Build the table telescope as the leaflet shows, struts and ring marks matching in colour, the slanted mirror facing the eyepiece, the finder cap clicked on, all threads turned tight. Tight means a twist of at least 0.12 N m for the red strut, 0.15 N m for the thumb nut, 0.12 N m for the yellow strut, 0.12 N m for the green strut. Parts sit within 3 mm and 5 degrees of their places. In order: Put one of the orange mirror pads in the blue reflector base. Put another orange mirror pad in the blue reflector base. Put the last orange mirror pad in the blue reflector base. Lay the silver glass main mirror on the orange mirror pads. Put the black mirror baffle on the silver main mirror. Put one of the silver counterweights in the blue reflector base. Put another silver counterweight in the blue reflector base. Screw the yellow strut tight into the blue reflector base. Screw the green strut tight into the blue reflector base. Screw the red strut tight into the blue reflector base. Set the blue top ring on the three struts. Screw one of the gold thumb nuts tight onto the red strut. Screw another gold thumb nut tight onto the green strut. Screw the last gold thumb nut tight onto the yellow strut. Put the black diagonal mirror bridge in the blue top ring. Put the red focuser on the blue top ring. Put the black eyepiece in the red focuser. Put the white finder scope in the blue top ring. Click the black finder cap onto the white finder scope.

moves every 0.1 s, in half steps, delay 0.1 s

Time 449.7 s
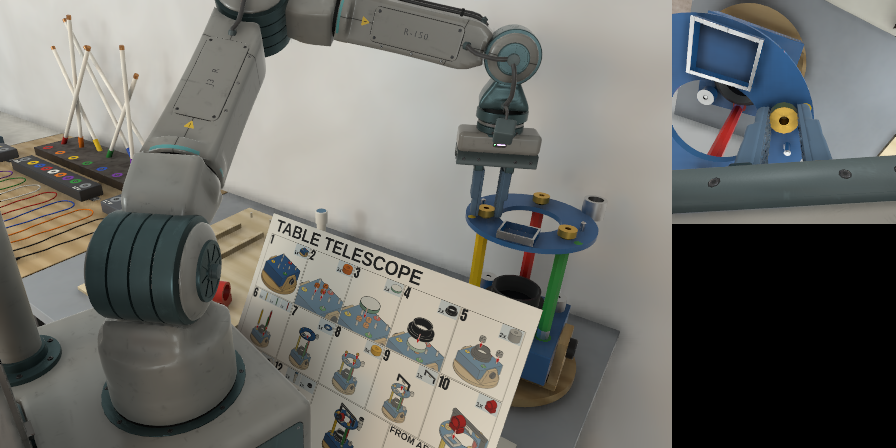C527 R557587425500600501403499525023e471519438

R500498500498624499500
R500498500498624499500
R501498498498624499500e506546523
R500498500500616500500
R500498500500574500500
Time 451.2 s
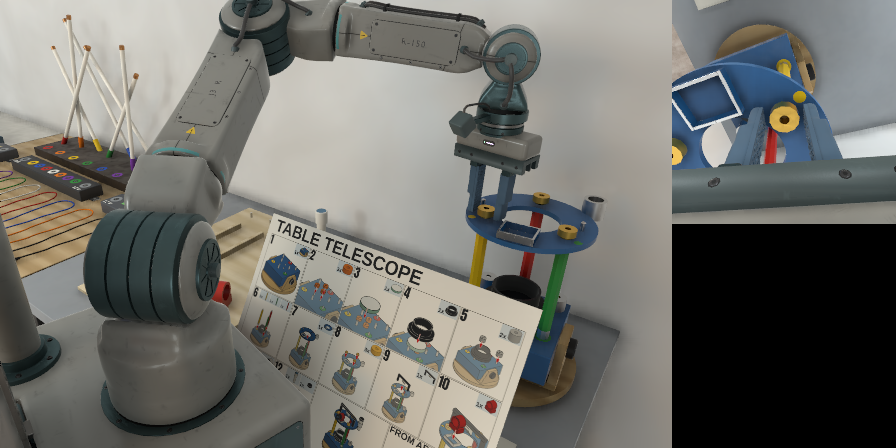C527 R558587425500600500422500563034e472524442

R500498500500378500500
R500500500500378500500
R500500500500376500500e502456461
R499500497500376500500
R500500500500376500500e508460459
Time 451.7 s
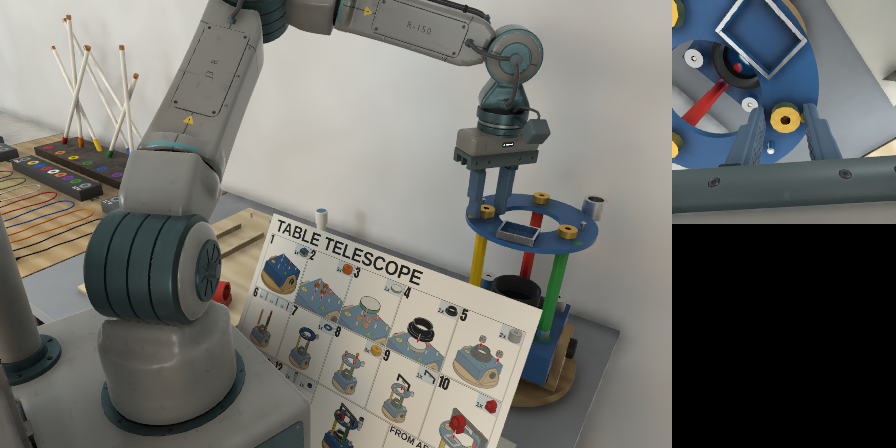C527 R558587425500600500409500458034e472511432

R500498500500378500500
R500500500500378500500
R498500499500376500500e512466455
R498500499500376500500
R500500500500378500500
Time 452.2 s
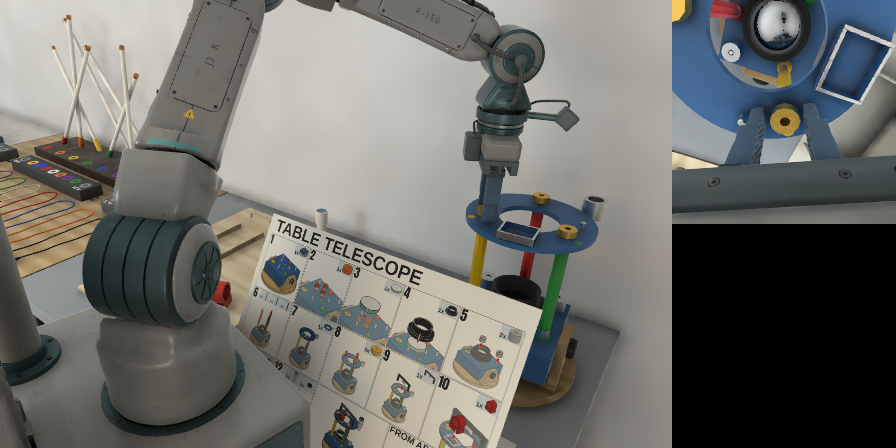C527 R558587425500600500499500400034e474501420

R500498500499378502500e517476459
R501498498499376502500
R500500500500376500500e514482464
R500500500502376501500
R500500500502378501500
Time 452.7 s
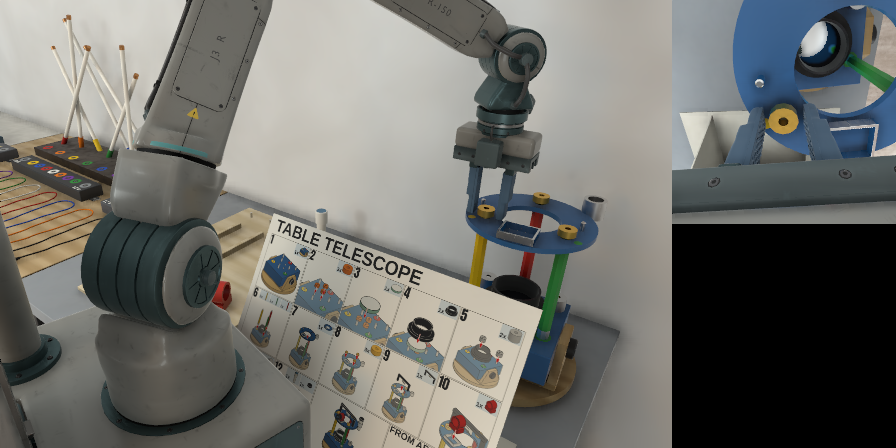C527 R558587425500600500590500456034e478494409

R500500500500378500500e512488468
R500500500500376500500
R500498500500376500500
R501498498500378500500e511492474
R501500498500378500500
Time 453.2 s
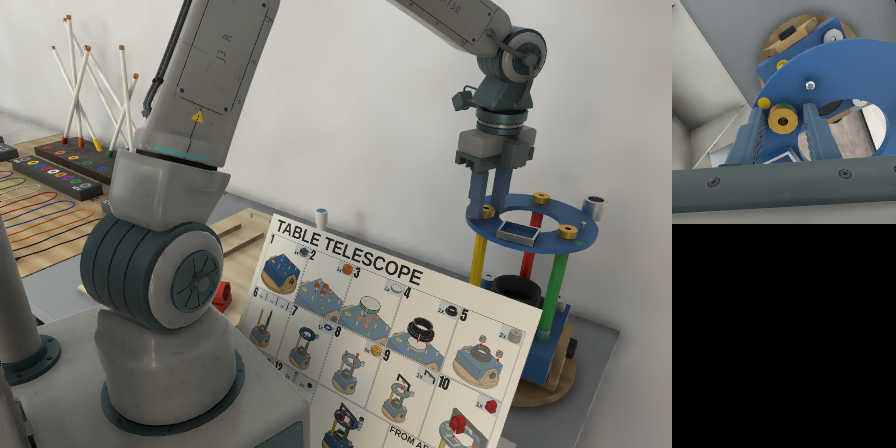C527 R558587425500600500579500562034e482491400

R499500502500384500500
R500500500502426501500
R500500500502472501500
R500500500500496500500
hold
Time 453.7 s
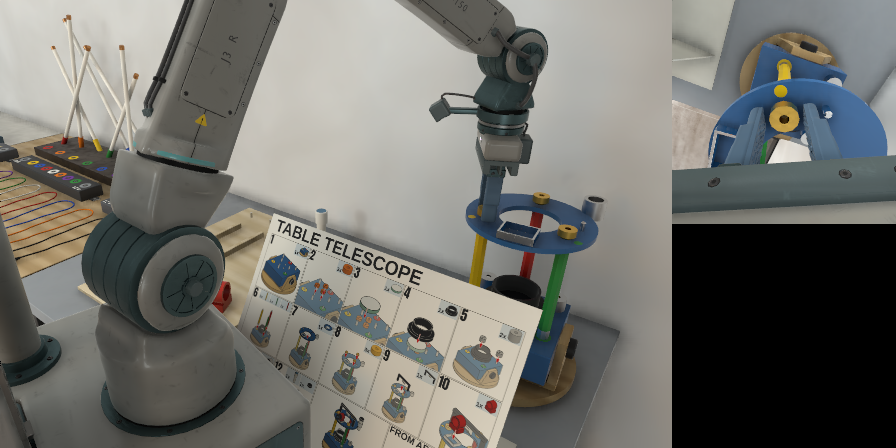C527 R558587425500600500513500599034e484490395

R500500500500510500481
R500500500500550500500
R500500500498594499500e487506525
R500500500498618499500
R500500500498624499500
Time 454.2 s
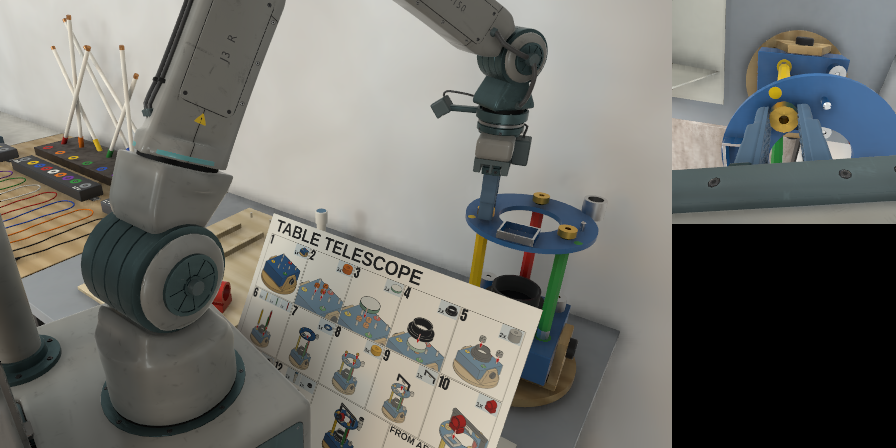C527 R558587425501600500546500589024e483491398

R500500500498624499500e486510531
R500500500498624499500
R500500500498624499500
R500500500498624499500e486516540
R502500501498624499500
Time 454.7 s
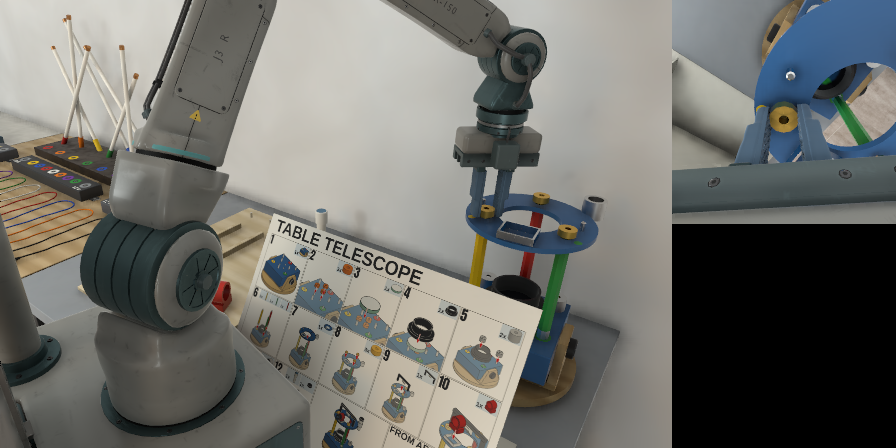C527 R558587425500600499600500497024e480493405

R502500501498624499500
R502500501498622499500e487522543
R502500501498622499500
R502500501498624499500
R502500501498624499500e487534547
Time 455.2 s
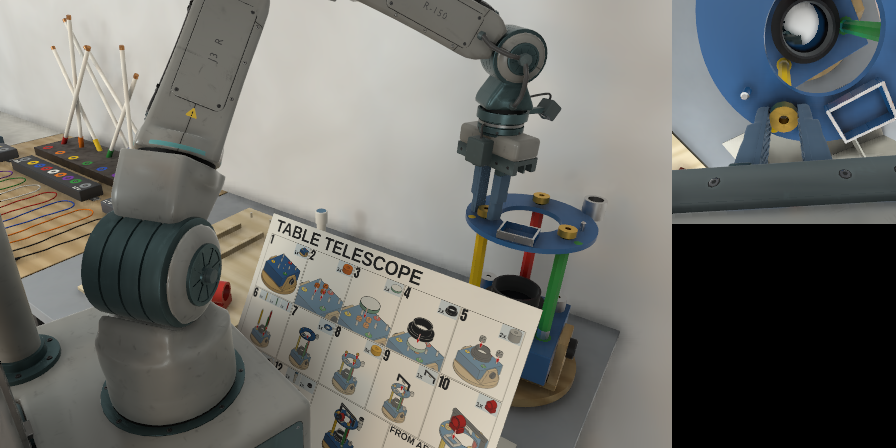C527 R557587425499600500541500409024e476498416

R502500501498624499500
R502500501498624499500
R503500499498624499500e491540547
R503500499497622501500
R502500501497622501500e494546546
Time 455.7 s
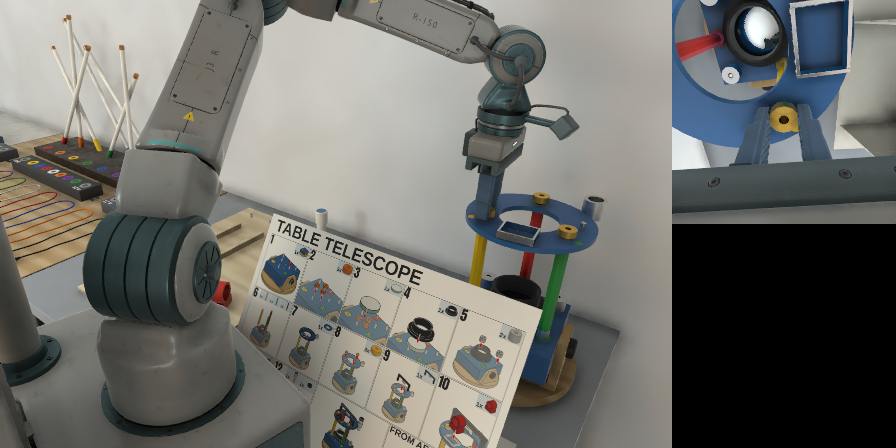C527 R557587425499600501435500424024e473507428

R501500498498624499500
R501500498498624499500e497550541
R501500498497624501500
R500500500498624499500
R500500500500624500500e501550534
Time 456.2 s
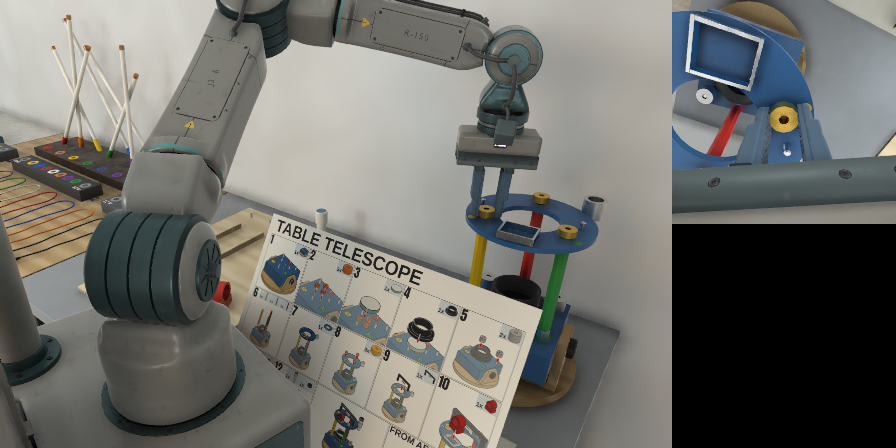C527 R558587425499600501403499525024e472519438

R501500498500624500500
R500500500498624499500
R500500500498624499500e505548525
R500500500498614499500
R500500500500572500500
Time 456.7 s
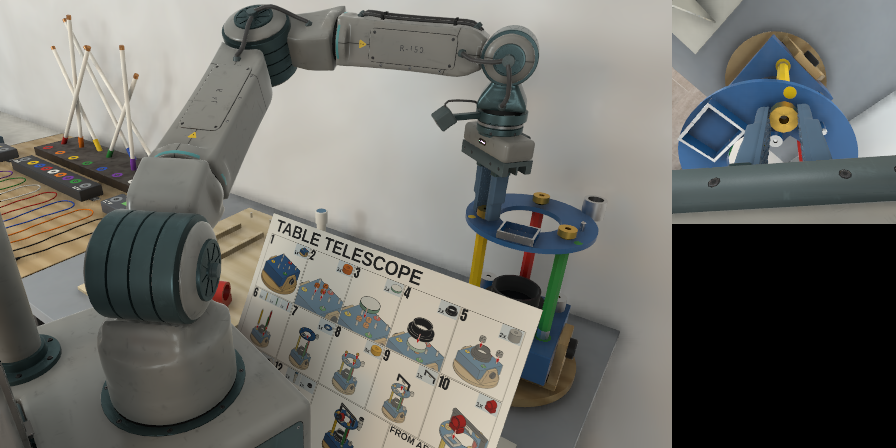C527 R558587425501600501481499598024e472531446

R500500500500528500500
hold
hold
R500500500499452502511e498488495
R500500500499404502500
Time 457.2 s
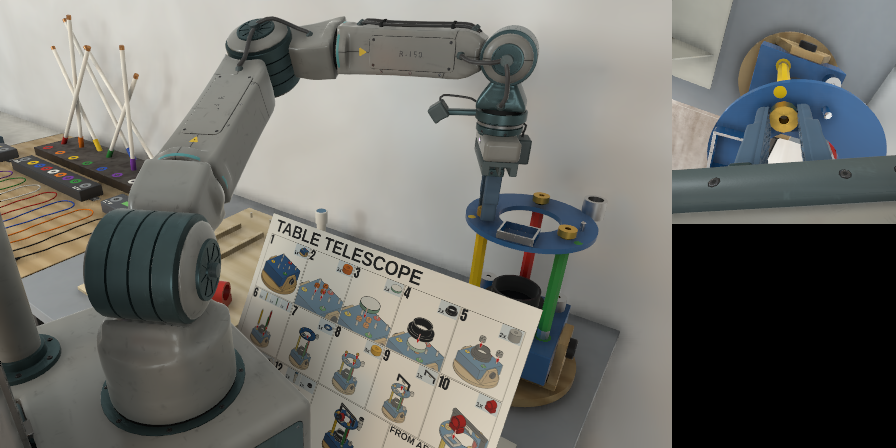C527 R558587425501600500513499599024e472535448

R500500500500382500500e495460479
R500498500500380500500
R498500499500380500500
R500500500500380500500e496454473
R501500498500380500500
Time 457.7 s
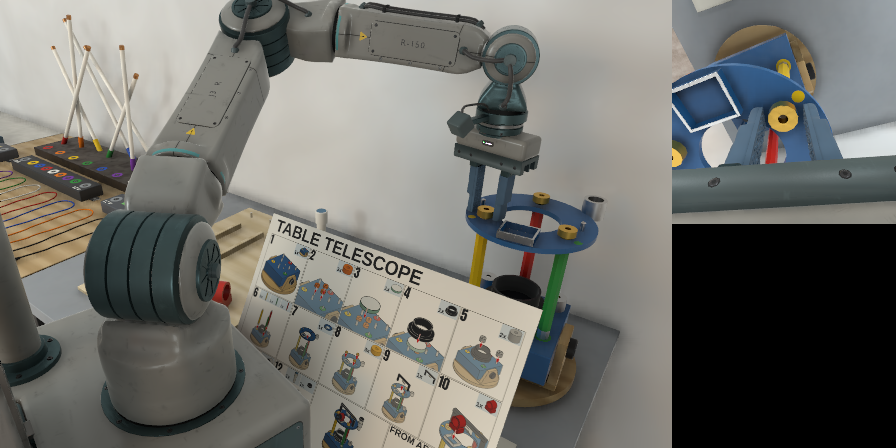C527 R558587425500600500425500566035e471524442

R500498500500380500500e500458469
R500498500500380500500
R500500500500380500500
R500500500500380500500e507456461
R500500500500380500500
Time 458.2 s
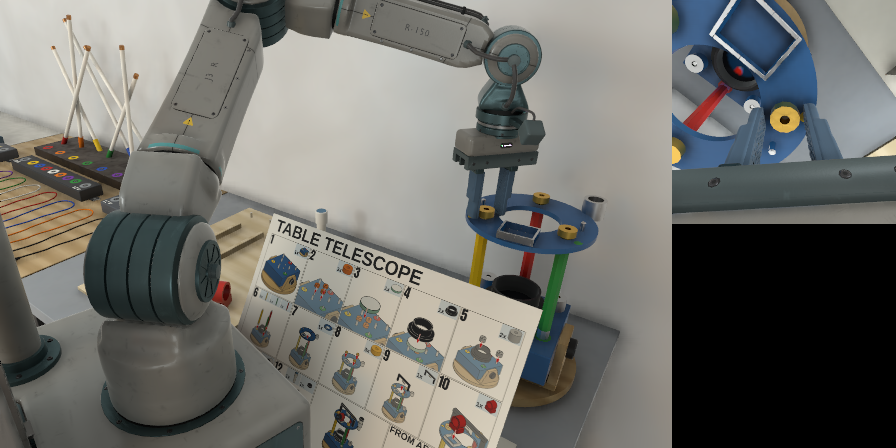C527 R558587425500600500407500463035e472512433

R498500499500380500500e508462459
R499498497500380500500
R501498498500380500500
R502498501500380500500e513468457
R500500500500380500500
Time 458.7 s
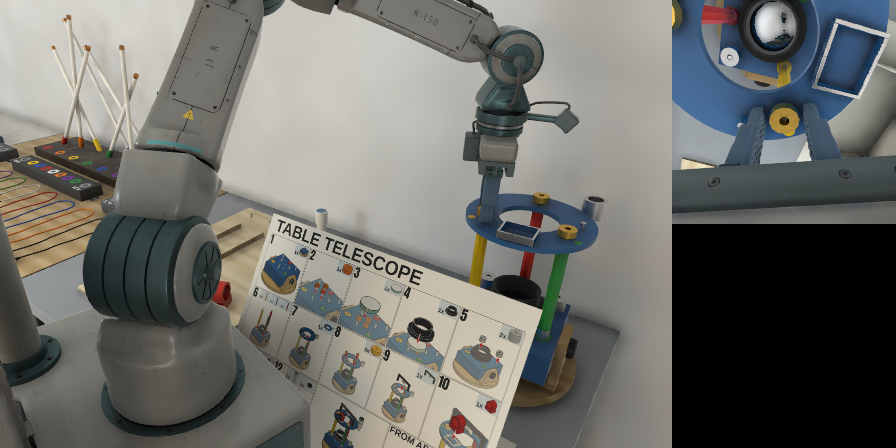C527 R558587425500600500490500401035e474502421

R500500500499388502500
R500500500500430500500
R500500500500474500500
R497500501500496500500
hold
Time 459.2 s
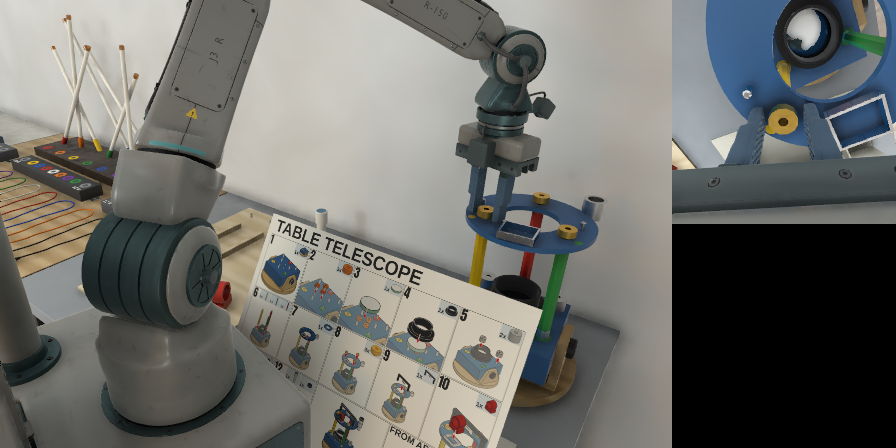C527 R558587425500600500561500421035e476497413

R501500498500500500479
hold
hold
hold
R500500500500508500500
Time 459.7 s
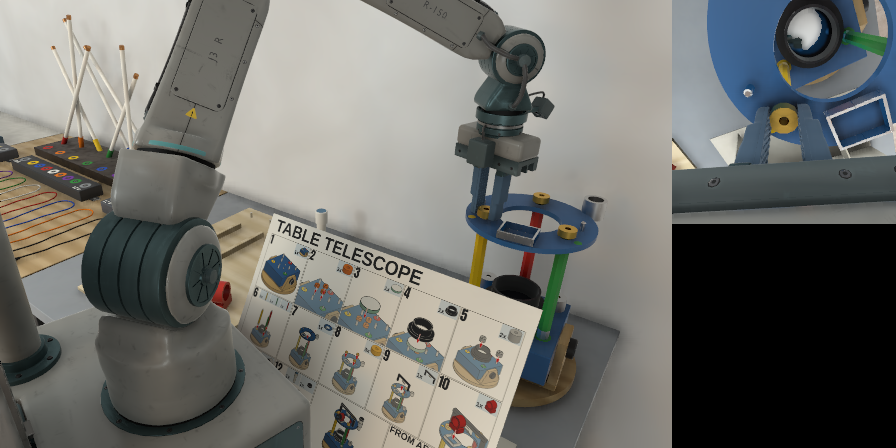C527 R558587425500600500561500421024e476497413

R500500500500540500500e492512520
R500500500500576500500
R502500501498596499500
R502500501499600497500
R500500500499598497500e486528540
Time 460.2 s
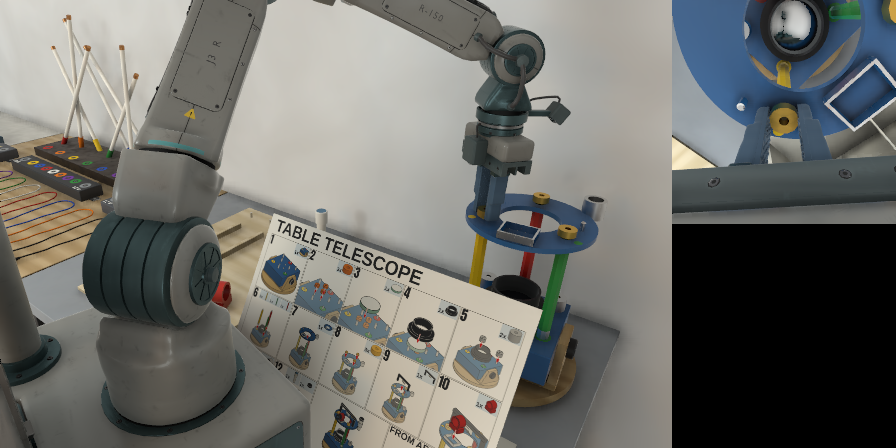C527 R558587425500600500519500402024e475500419

R500500500500598500500
R502500501500600500500
R502500501500596500500e492534538
R500500500499574497500
R500500500498550499500
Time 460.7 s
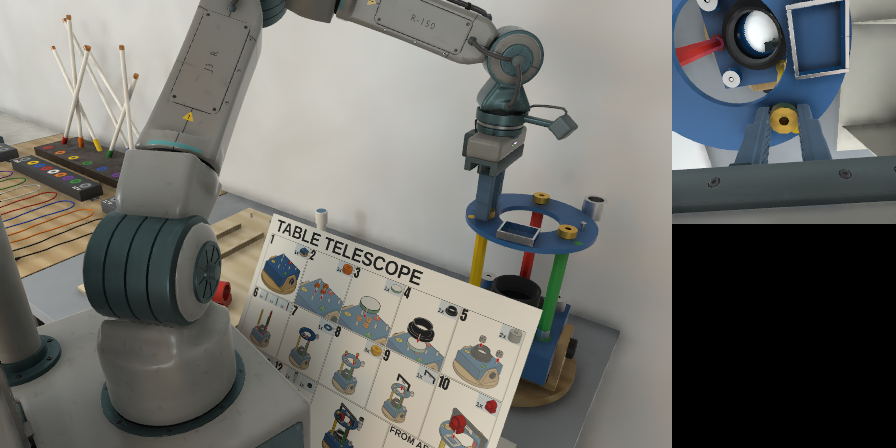C527 R558587425500600500436500424023e472508428

R502500501500538500500
R502500501500536500500
R502500501500536500500
R502500501500536500500e498516517
R502500501500536500500
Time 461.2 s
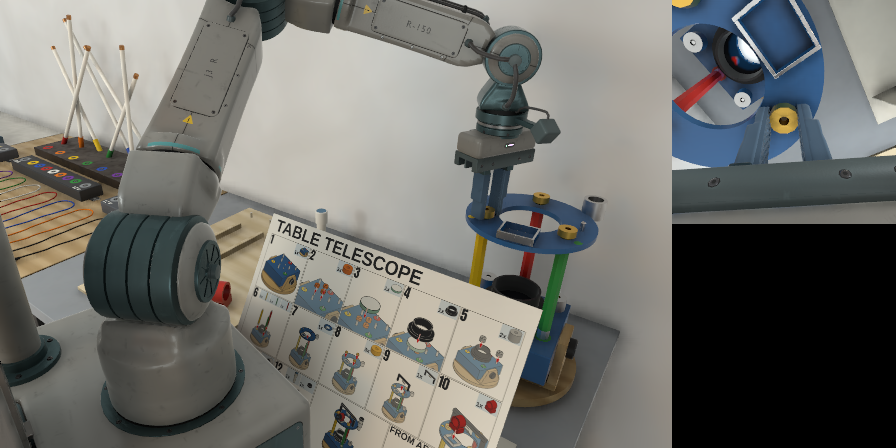C527 R558587425500600499411500454023e472511432

R502500501500534500500
R500500500500528500500
R500500500500490500500
hold
hold
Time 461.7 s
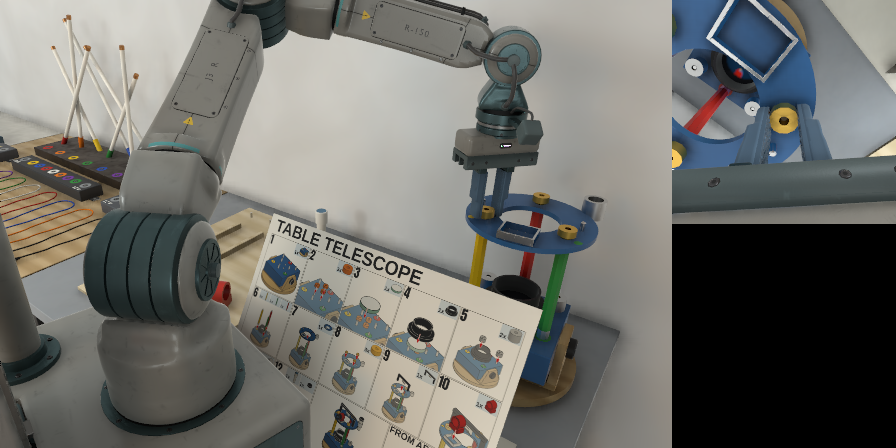C527 R557587425500600499404500473024e471514434

hold
hold
R500500500500506500500
R500500500500510500500
R500500500500508500500
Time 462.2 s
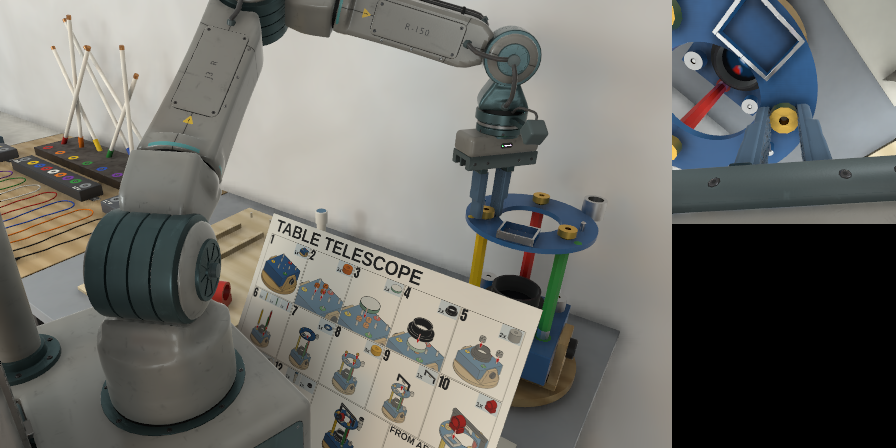C527 R557587425500600499405500470023e471513434

hold
hold
R500500500500502500510
hold
hold
hold
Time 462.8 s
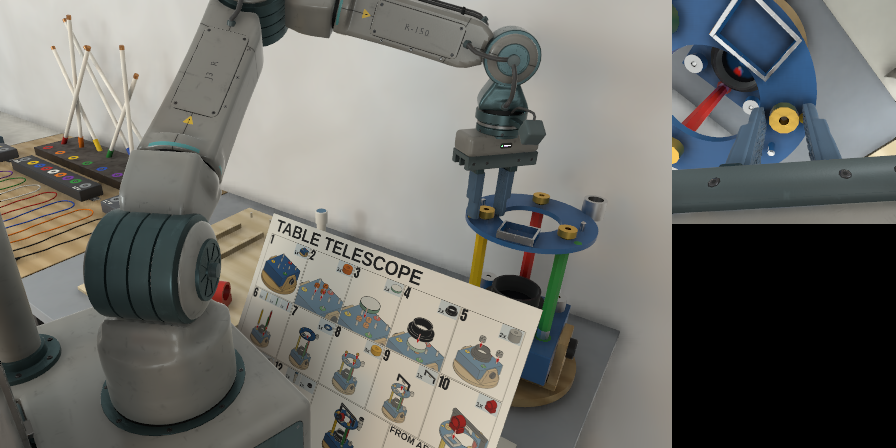C527 R557587425500600499404500473033e471513434

R502486501
R500462504
R485452521500492500500e479486493
R457466548500478500500e454486499
R432488566500458500500e432482497
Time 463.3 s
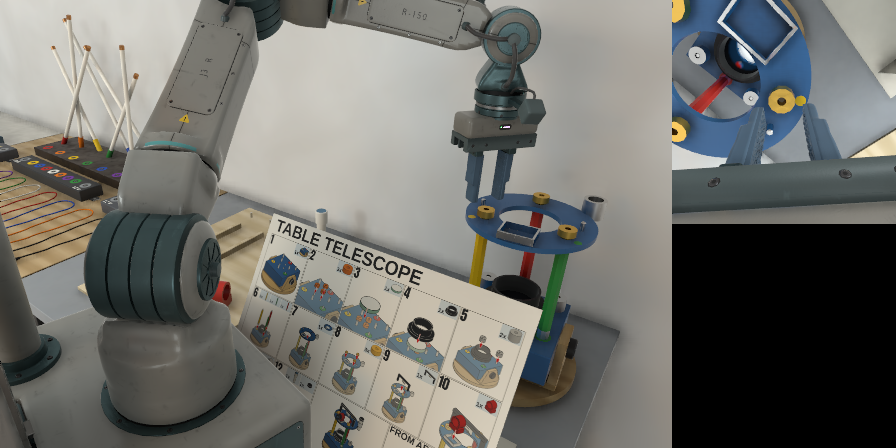C527 R556580428500600499405500469033e469511433

R413508565500440500500e421474487
R405518557500428500500e420470477
R402524551501424503500e426470469
R402528546501422503500e432470465
R401530544500422500500
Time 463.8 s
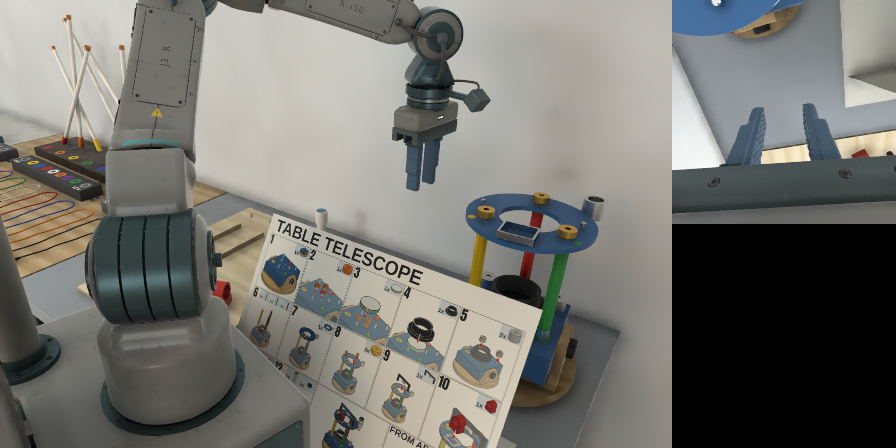C527 R532584444500600500438500421033e450505429

R400532541500424500500
R400534541499424502500
R402536537499424502500
R400536536502422501500e463482463
R398536533502422501500
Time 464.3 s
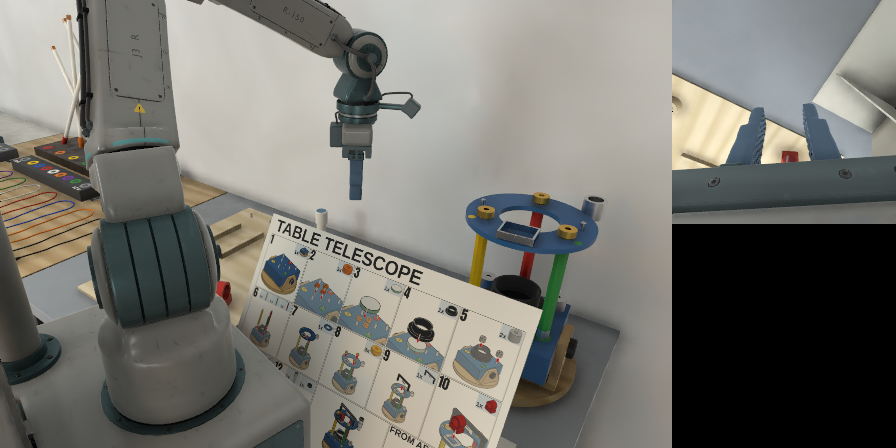C527 R506593455500600500505500400033e436498419

R399536531500424500500
R399538529499424502500
R398538528501424503500
R397540526501424503500e480496483
R399540522500424500500e476502490
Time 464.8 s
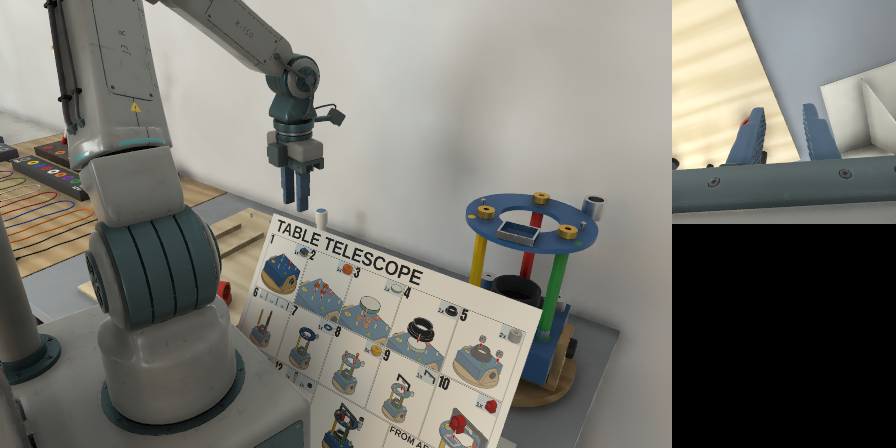C527 R479603463500600500569501427033e429494411

R398540519500424500500e479504493
R396540519501424503500e482504495
R396542514501424503500e482506500
R396542510500422500500e479508501
R397542503500422500500e479510502
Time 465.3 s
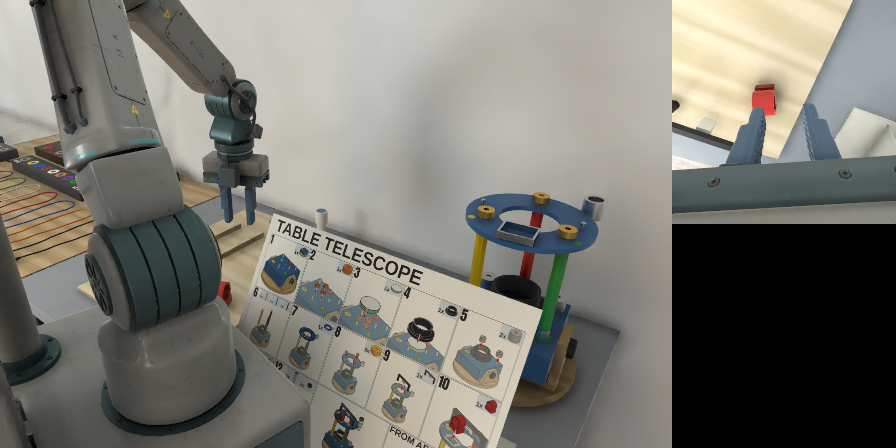C527 R451614467499600500599501489033e423496409

R397544499502424501500e478512504
R399544491501424503500e477512502
R400542480499424502500e478510500
R408540464500428500500e480506494
R421536448500434500500e483500489
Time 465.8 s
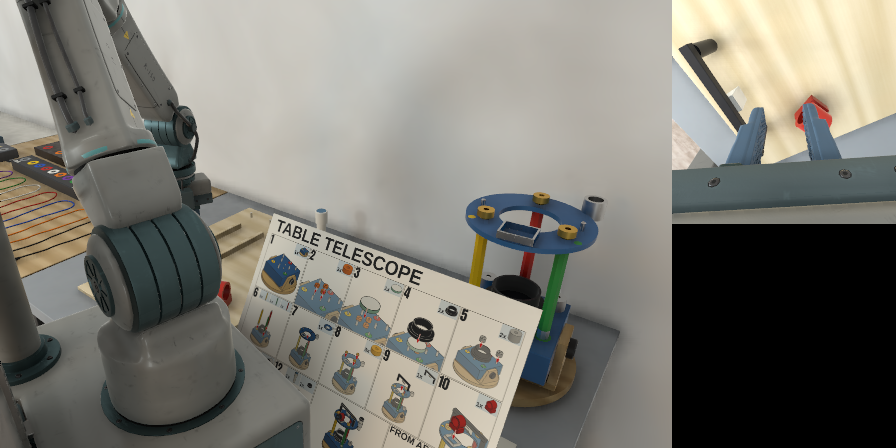C527 R424625465499600500583501556033e417499410

R440528442500452500500e488496485
R463516445500476500500e494492481
R483508460e497492485
Re499496493
R499500497
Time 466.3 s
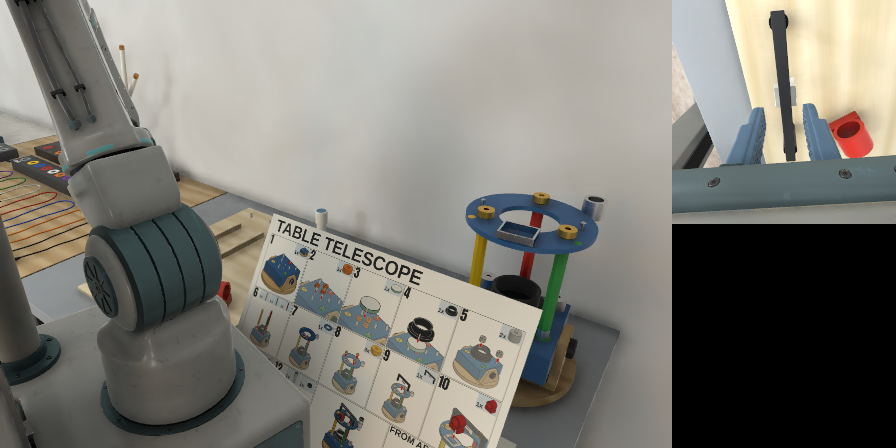C527 R413631452500600500563500577033e414498406

R500500500499502502500
hold
hold
R503522504502498501500
R501542507
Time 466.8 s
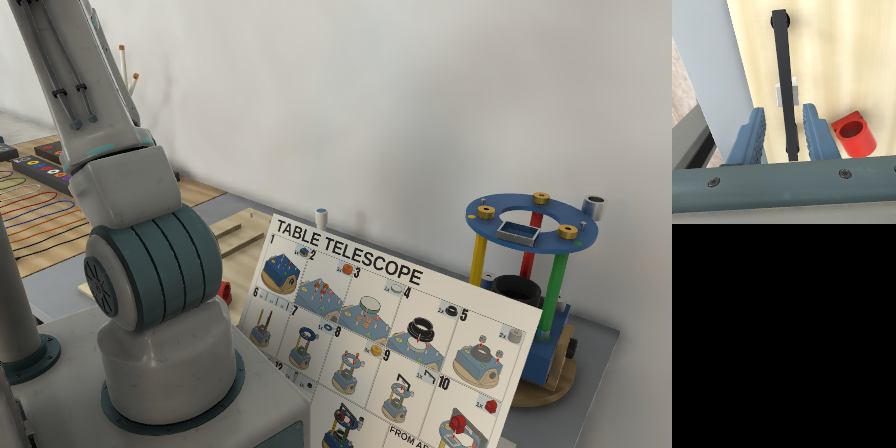C527 R412631452499600500564501577033e414498406

R502546505
R501538503
R501522498
hold
R500500500
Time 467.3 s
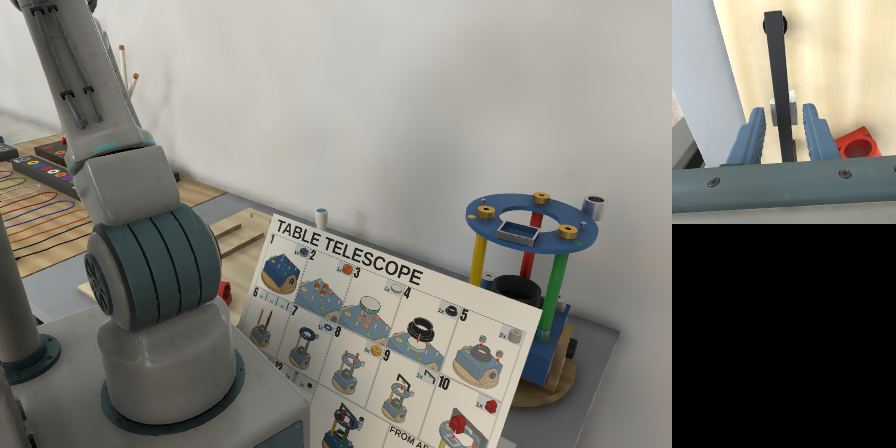C527 R413640453499600500563500577033e413503414

hold
R502500501501500498467
hold
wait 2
R500496500
R503474504
